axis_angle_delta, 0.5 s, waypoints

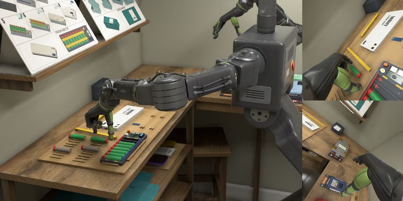R 267 -380 267, 0 0 -100, 100 0 0, 96, tips 15 -12 123, 21 106 124, 4 106 125, -13 107 122, -28 104 102. L 510 326 49, -1 0 -100, -94 33 0, 49, tips 15 -3 124, 15 -91 126, 6 -43 74, -10 -40 66, -22 -39 60. Base. Camera -307 1585 721, 41 -84 -35, -90 -43 -3

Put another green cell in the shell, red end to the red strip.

right position: 0.0 0.0 0.0
left position: 1.7 0.1 0.0; rotation: 0.02 -0.02 1.00 24.2; thumb: 0.0 0.1 0.0; index: 0.0 0.0 0.0; middle: 0.0 0.0 0.0; ring: 0.0 0.0 -0.1; little: 0.0 0.0 -0.1
